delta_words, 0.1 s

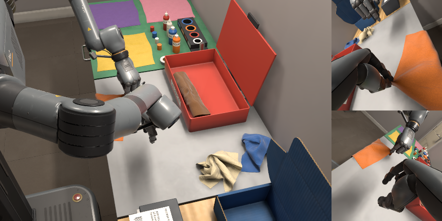R -45 868 735, 1 100 0, -30 1 95, 18, tips 17 23 123, 26 70 125, 6 44 75, -13 40 67. L -138 924 979, -1 100 0, -61 0 79, 0, tips 13 -40 124, 24 -48 124, 6 -45 63, -14 -43 56. Base. Camera 971, 0 72 69, 100 -1 0

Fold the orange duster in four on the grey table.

R left 26 down 8 away 24 tipaway 1 cw 7 open 1t500500500i501501499m500500500r500500500 L right 0t505488496i499509496m500500500r500501500 B500500500
